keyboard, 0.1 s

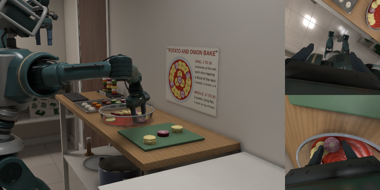R -16 390 1431, 12 97 21, -64 23 -74, 57. L -503 31 1565, 0 100 0, 71 0 -70, 110. Base. Camera 420, 0 19 98, 100 0 0

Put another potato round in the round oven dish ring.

R> r9 s1 z5
